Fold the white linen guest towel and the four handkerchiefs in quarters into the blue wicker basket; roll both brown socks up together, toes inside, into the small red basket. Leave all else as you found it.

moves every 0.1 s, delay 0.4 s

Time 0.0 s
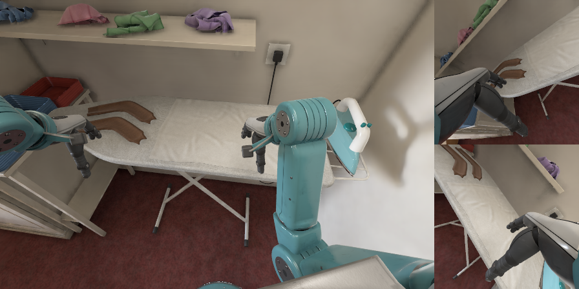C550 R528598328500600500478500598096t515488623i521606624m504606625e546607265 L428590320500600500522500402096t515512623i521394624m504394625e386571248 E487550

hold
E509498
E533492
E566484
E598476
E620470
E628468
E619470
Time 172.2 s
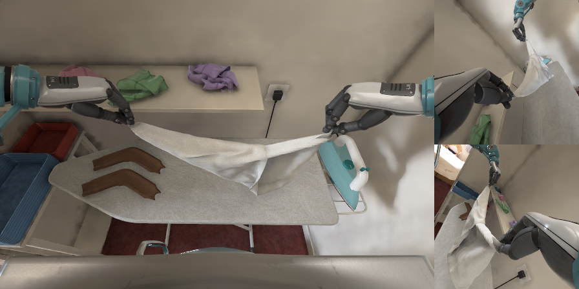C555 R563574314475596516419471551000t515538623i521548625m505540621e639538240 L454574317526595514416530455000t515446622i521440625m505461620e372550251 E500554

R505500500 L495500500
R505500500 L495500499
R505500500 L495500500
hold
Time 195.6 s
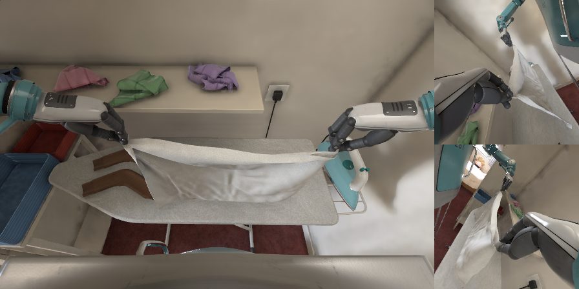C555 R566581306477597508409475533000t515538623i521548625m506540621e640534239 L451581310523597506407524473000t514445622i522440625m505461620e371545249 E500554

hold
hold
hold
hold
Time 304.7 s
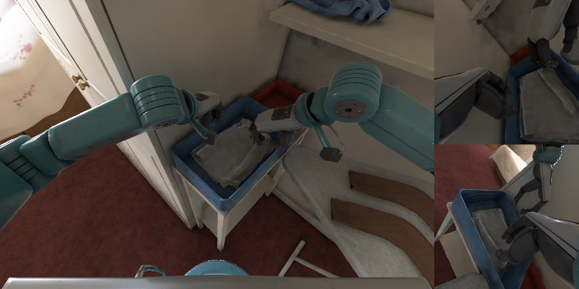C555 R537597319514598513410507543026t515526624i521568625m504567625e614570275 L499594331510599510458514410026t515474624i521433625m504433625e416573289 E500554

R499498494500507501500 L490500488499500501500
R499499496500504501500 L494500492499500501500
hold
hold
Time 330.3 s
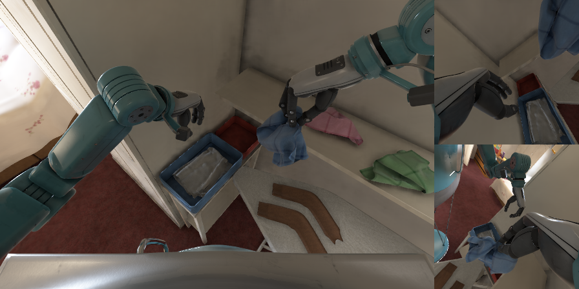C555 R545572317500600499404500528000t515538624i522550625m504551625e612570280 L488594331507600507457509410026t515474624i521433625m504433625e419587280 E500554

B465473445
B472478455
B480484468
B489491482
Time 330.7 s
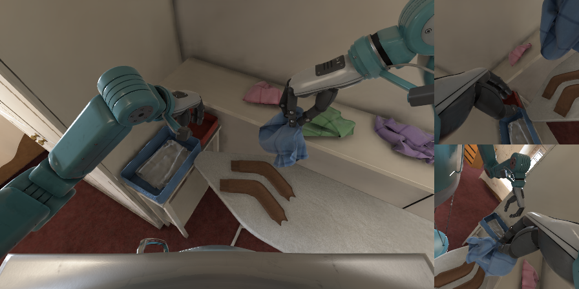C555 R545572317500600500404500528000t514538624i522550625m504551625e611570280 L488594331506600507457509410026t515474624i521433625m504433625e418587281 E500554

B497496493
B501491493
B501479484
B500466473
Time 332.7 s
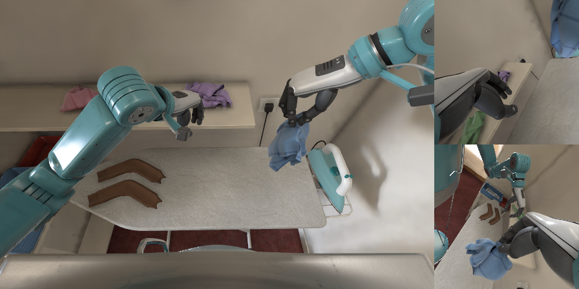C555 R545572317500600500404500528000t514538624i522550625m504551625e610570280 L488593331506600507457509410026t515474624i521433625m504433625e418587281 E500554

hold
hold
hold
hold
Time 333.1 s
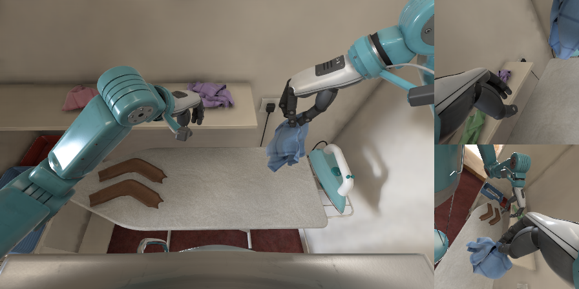C555 R545572317500600500404500528000t514538624i522550625m504551625e612570280 L488594331507600507457509410026t515474624i521433625m504433625e419587281 E500554

R501502500 L501502500
R501506500e503503499 L500506500e501508499
R500512500e504507500 L499512500e502515500
R499517500e504513500 L500517500e503520500
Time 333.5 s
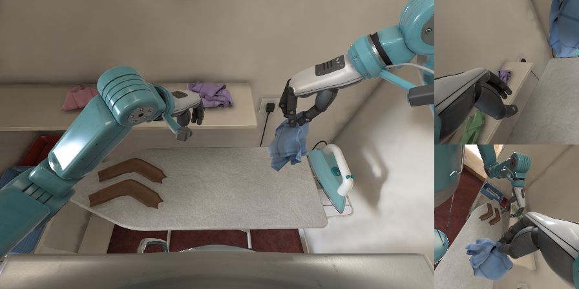C555 R545572317500600500404500528000t514538624i522550625m504551625e612570280 L489594331507600507457509410026t515474624i521433625m504433625e419587281 E500554

R500521501e504516499 L500521500e502522499
R500525500e504519497 L500525500e501525497
R500525500e503520498 L500525500e501524498
R500523500e503520499 L500523500e501523499
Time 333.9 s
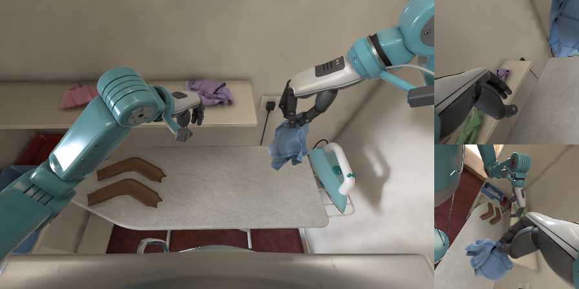C555 R545573317500600499404501528000t514538624i522550625m504551625e613568280 L488594331507600507457509410026t515474624i521433625m504433625e419587280 E500554

R500521500e502519500 L500522500e501523500
R500521500e502519500 L500521500e502523500
R500520500e502519501 L500519500e502522501
R500520500e502519501 L500520500e501522501
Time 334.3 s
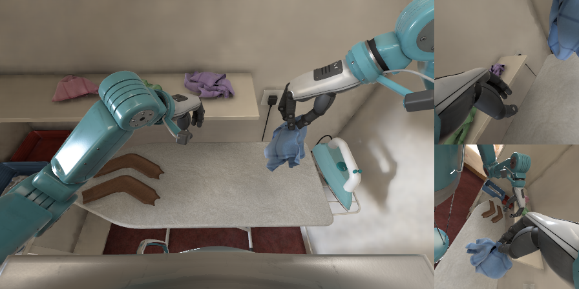C555 R545574316500600500404500528000t514538624i522550625m504551625e614567278 L488595330507600507457509410026t515474624i521433625m504433625e420588279 E500554

R500521500e502519501 L500521500e501522501
R500521500e502520501 L500522500e501522501
R500521500e502520501 L500521500e501523501
R500521500e502520502 L500521500e502523501
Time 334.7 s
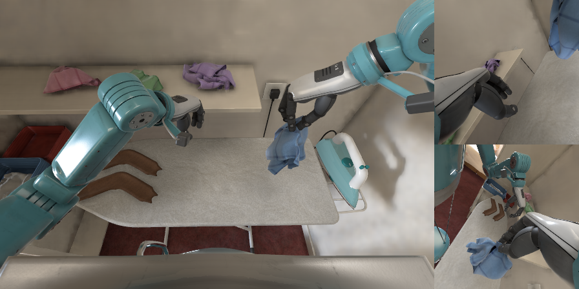C555 R545574315500600500404500528000t514538624i522550625m504551625e615566278 L488595330507600507457510410026t515474624i521433625m504433625e420589278 E500554

R500521500e502520501 L500522500e502523501
R500520500e502519502 L500521500e502522502
R500521500e502520502 L500521500e502523502
R500522500e502521501 L500522500e502524501
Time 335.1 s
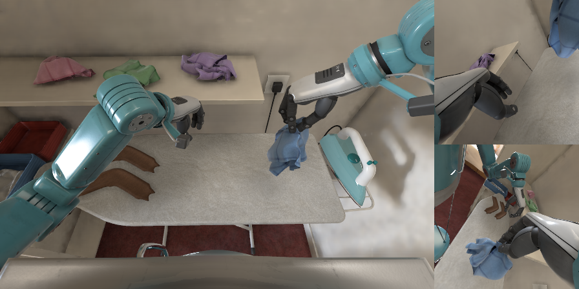C555 R545574314500600500404500528000t514538624i522550625m504551625e616566277 L488595329507600507457510410026t515474624i521433625m504433625e420591277 E500554

R500521500e502519502 L500521500e502523501
R500518500e503517503 L500518500e502522503
R500514500e502516505 L500514500e504521506
R500509500e502510503 L500509500e504514504
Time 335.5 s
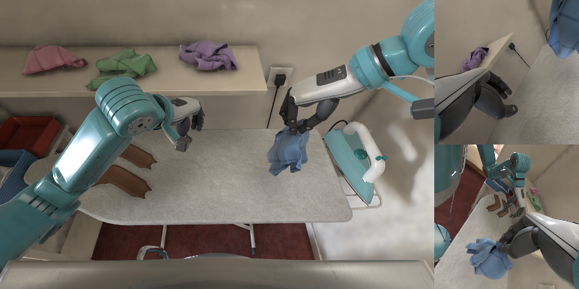C555 R545574313500600500404500528000t514538624i522550625m504551625e617566276 L488595327507600507457509410026t515474624i521433625m504433625e421592276 E500554

Le502506501
hold
hold
hold
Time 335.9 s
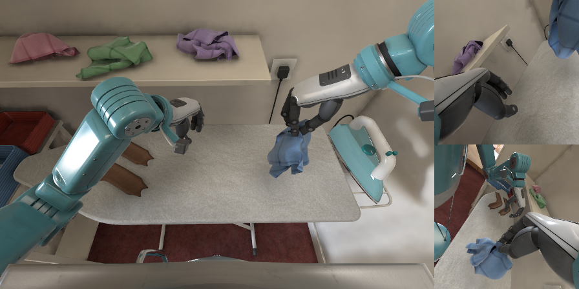C555 R545572311500600500404500528000t514538624i522550625m504551625e618563275 L488593325507600507457509410026t515474624i521433625m504433625e422591275 E500554

hold
hold
hold
L500500500
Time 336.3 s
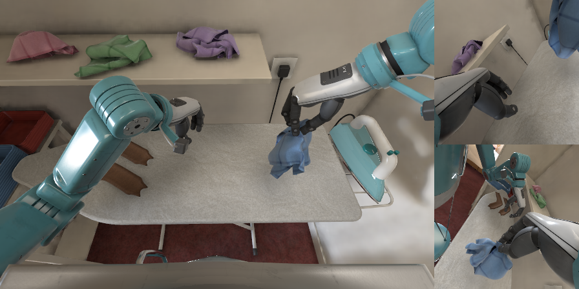C555 R545572311500600500404500528000t514538624i522550625m504551625e618564276 L489593325507599507457510410026t515474624i521433625m504433625e423592276 E500554

hold
hold
hold
hold
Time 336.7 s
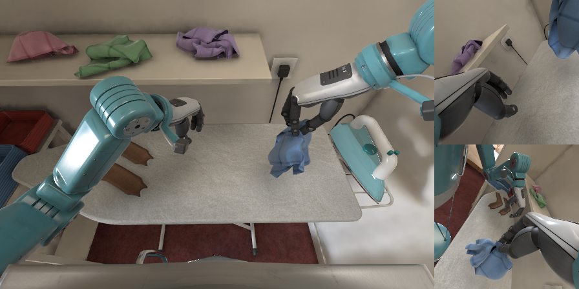C555 R545572311500600500404500528000t514538624i522550625m504551625e618564276 L488593325507600507457509410026t515474624i521433625m504433625e423592276 E500554

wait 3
R500506499 L497501499499501501500
R500514497 L493503498
R500522496 L488504497498502502500
R500528496 L485505495497504503500
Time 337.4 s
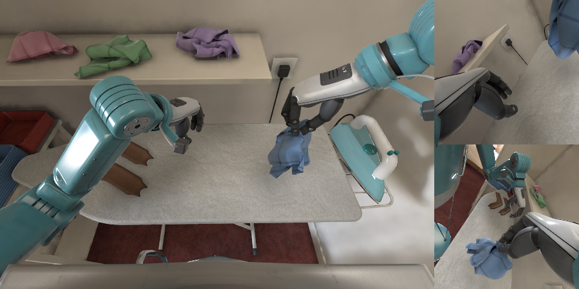C555 R545572311500600500404500528000t514538624i522550625m504551625e618564275 L488593325507600507457509410026t515474624i521433625m504433625e423592276 E500554

R500533496 L483506495497505503500
R499536497 L483507495496505504500
R497536500501501500500 L484507495497504503500
R495535502502501500500 L486507495498504502500
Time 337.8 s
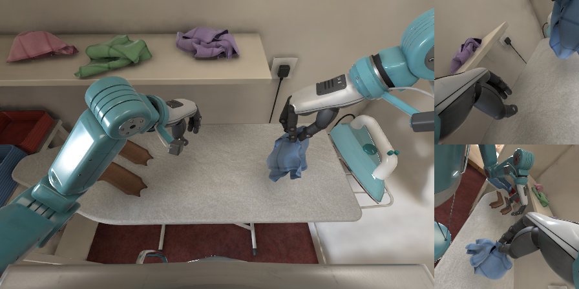C555 R545577310500600500404500528000t514538624i522550625m504551625e619566272 L486594324505600505455507411026t515474624i521433625m504433625e420592275 E500554

R489533505503501500500 L487506494499504501500
R483532509503501500500 L488505494500505500500
R477531513503501500500 L489505495500505500500
R474530515503501500500 L489506495500504500500
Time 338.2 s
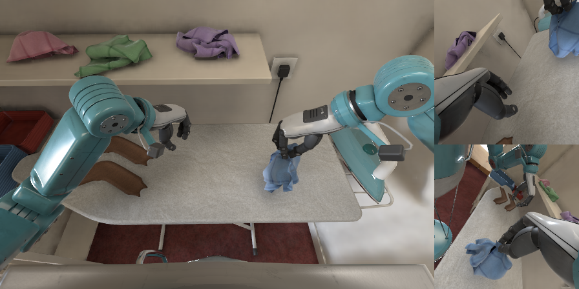C555 R544593309500600500404500529000t514538624i522550625m504551625e621572265 L478597322500600501449501414026t515474624i521433625m504433625e414591272 E500554

R473529515503501501500 L490506495500504500500
R472527515503501500500 L490505495500504500500
R472525515503502500500 L490505495500504500500
R473524516503502500500t505532485 L490506494500505500500
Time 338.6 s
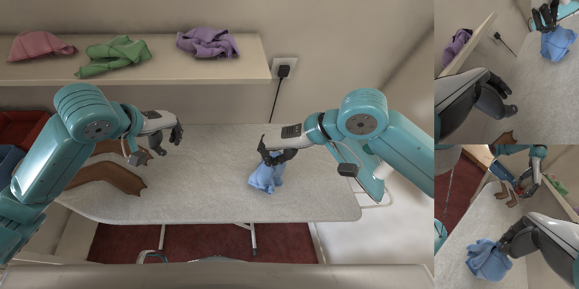C555 R537607313500600504405499530000t514538624i522550625m504551625e615579265 L473599319500600500443500418026t515474624i521433625m504433625e408591267 E500554

R473523516503501500500 L490506494500505500500
R472521516503501501500 L490506494500504500500
R471519516503501501500 L491506494500504500500
R471518517503502500500 L491506494500504500500
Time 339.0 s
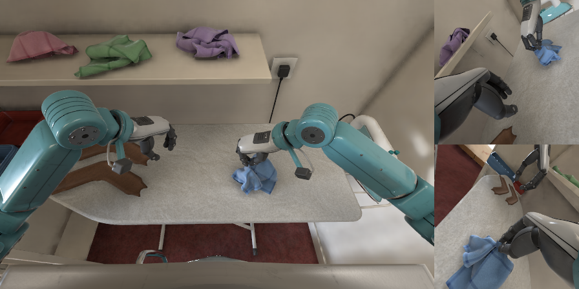C555 R525619319500600507405498532000t514538624i522550625m504551625e604587269 L469602317500600500438500421026t515474624i521433625m504433625e402590262 E500554

R473515516503502500500 L492506494499504500500
R476513514 L493505496500503500500
R482509510502500500500 L495504497500503500500
R487505507 L496503497
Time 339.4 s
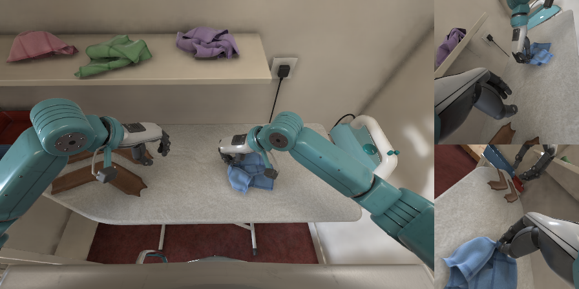C555 R513629327500599511406496533000t514538624i522550625m504551625e592592272 L464604314500600501433500426026t515474624i521433625m504433625e397588257 E500554

R493503504501501501500
hold
hold
hold
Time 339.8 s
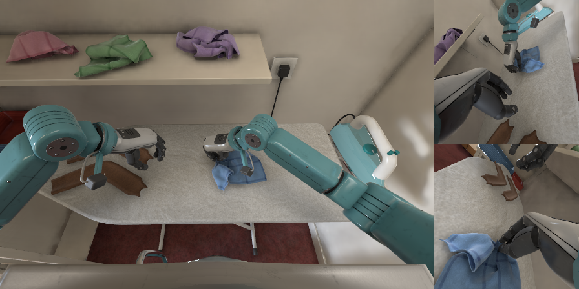C555 R503634333501599514406496534000t514538624i522550625m504551625e582594276 L461606312500600500429500430026t515474624i521433625m504433625e394587253 E500554

hold
hold
R500498500
R500496500t504526488i498485492m501493495
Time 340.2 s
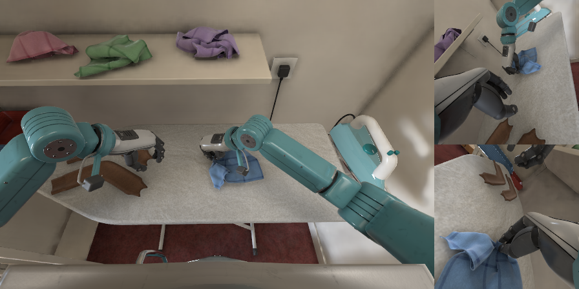C555 R501635334500599515406495535000t514538624i522550625m504551625e580594276 L461607312500600500429500430026t515474624i521433625m504433625e393587252 E500554

Rt502509496i499500498m501504499
Rt501491500i500514500m500515500
Rt502486500i501516501m500516500
Rt501483501i501517500m500514500
Rt500491501i500508500m500506501
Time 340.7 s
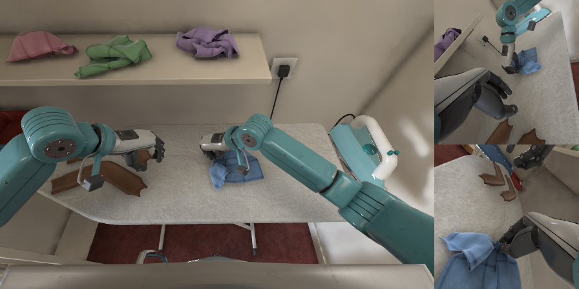C555 R501634334500599515406495535000t514538624i520551625m504552625e580594276 L461607312500600500429500430026t515474624i521433625m504433625e393587253 E500554

Rt500497500m500501500
Rt500501500i500499500
hold
hold
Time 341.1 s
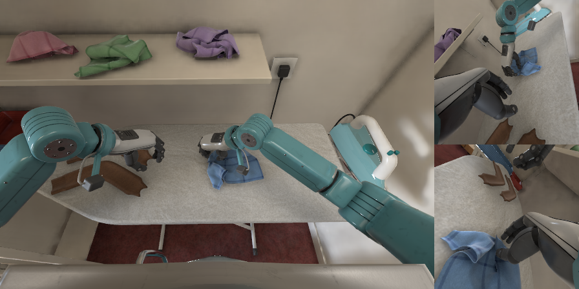C555 R501634334500599515406495535028t515526624i521568626m504568625e580594276 L461607312500600500429500430026t515474624i521433625m504433625e393587253 E500554

R501494499 L503502500500502500500
R501487498 L506503500500503500500
R502482497 L509505500500505500500
R504480495500499499500 L512507499500507499500
R509482491499494499500 L516508499500509499500
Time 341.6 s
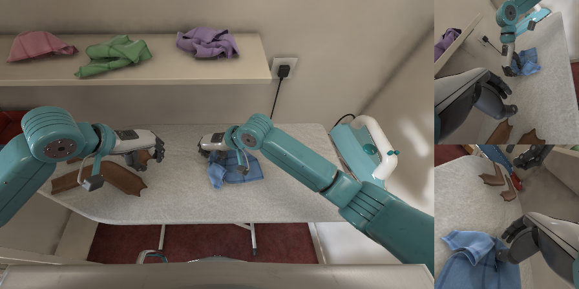C555 R501634334500599515406495535028t515525624i521568625m504568625e580594276 L461607312500600500429500430026t515474624i521433625m504433625e393587253 E500554

R515487488498488499500 L518510500500510500500
R524492486497485498500 L519511501500511500500
R531494484497484498500 L519512500500511500500
R533495484497483498500 L519511499500511500500
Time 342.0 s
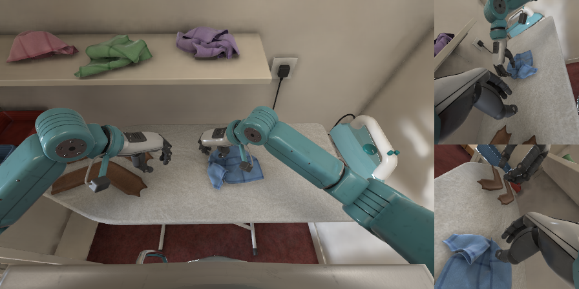C555 R502627332500599515406495534028t515525624i521568625m504568625e582592277 L465609312500600500424500435026t515474624i521433625m504433625e395588254 E500554

R532497487496483498500 L519511499500511500500
R528499493496482498500 L519510500500510500500
R523501497497482499500 L519510501500509500500
R520501499497481499500 L519509501500508500500
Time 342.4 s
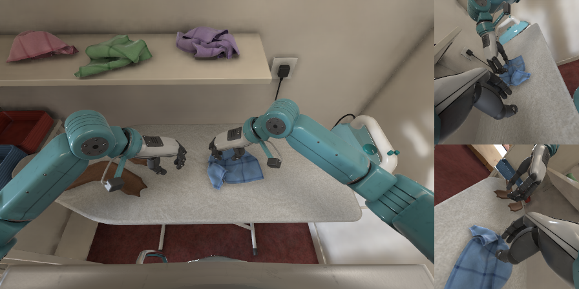C555 R513622325500599511401498512028t515525624i521568625m504568625e592588277 L474614312500600500413500450026t515474624i521433625m504433625e400590258 E500554

R519502499497481499500 L519508500500507499500
R517503500498482499500 L518509500500506499500
R516504500498482499500 L518509501500507500500
R515505500498481499500 L518508501500507500500
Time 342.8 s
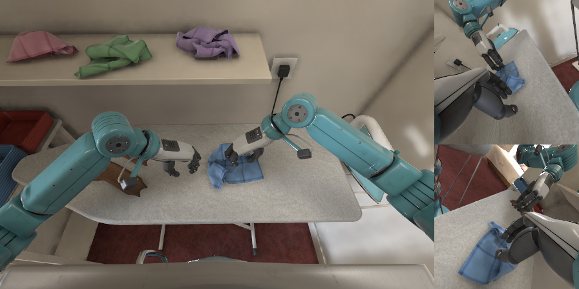C555 R524622322500600508401500488028t515525624i521568625m504568625e599584277 L481618312500600500407500462026t515474624i521433625m504433625e405592262 E500554

R513506500498481499500 L518507501500507500500
R510506500498483499500 L517506502500506500500
R508506500498486499500 L514505501500505500500
R506506500499490499500 L510504501500504500500
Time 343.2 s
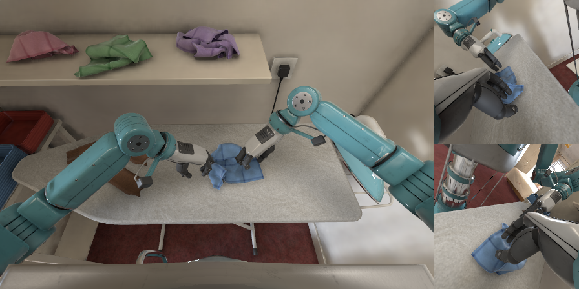C555 R532623322499600504409501458028t515525624i521568625m504568625e600580280 L490623312500600500404500474026t515474624i521433625m504433625e412594266 E500554

R503504500499493499500 L507502501500503500500
R501502500 L504501500
R500500500500499500500
hold
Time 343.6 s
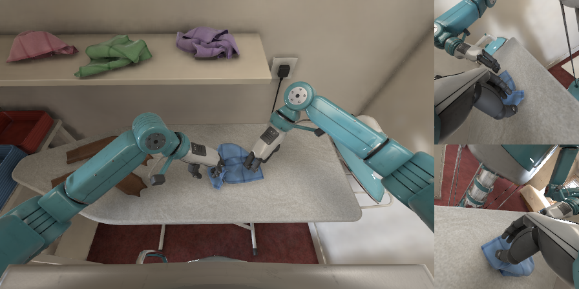C555 R537626321499600501422500437028t515525624i521568625m504568625e596579284 L497625312500600499402500482026t515474624i521433625m504433625e417595269 E500554

hold
R500502500500499500500t500502500i500497500m500498500 L502501500t500498500i500503500m500503500
R501503499500498500500t500503500i500498500m500499500 L504503499501501500500t500496500i500505500m500504500
R501504499500497499500t501513497i499492498m500496499 L506504499t500496500m500504500
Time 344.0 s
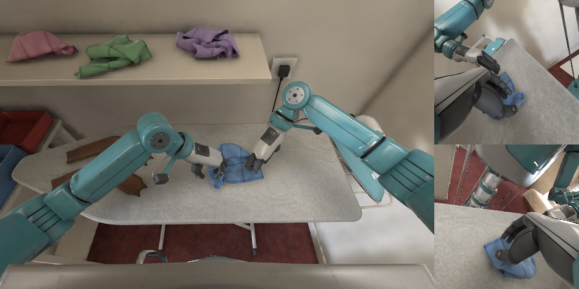C555 R537627321500600500425500434028t515525624i521568625m504568625e595578285 L498626312500600499401500484026t515474624i521433625m504433625e419595270 E500554

R501505499500496499500t500501500i500499500m500500501 L508506498500502500500t501493499i500505499m500502499
R500506499500496500500t501509497i500493498m500497499 L508508498500503500500t500499500i500501500m500501500
R501508499500495500500t499496502i500502501m500499501 L508509498t500496499i500504499m500502499
R501509499500495500500t500503500i500498500m500498500 L507510498500502499500t501490497i499507498m500504499
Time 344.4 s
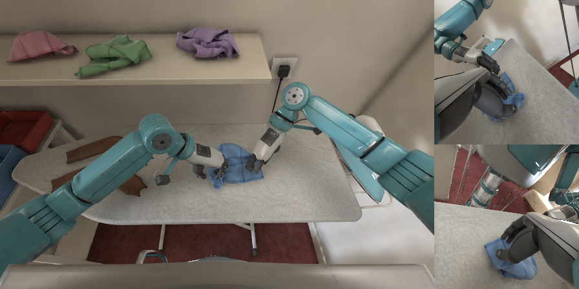C555 R537627321500600500426500433025t515527624i521566625m504567625e595579285 L499626312500600500401500484022t515472624i521435626m504435625e420595270 E500554

R500509500500495500500t500509498i500495499m500496499 L505511499500503499500t500501500i500499500m500500501
R500511500500496500500t500497501i500502501m501500500 L502511500m500499501
R500511500m500501500 L501511500501501500500
R500511499500499500500 L500511500m500499500
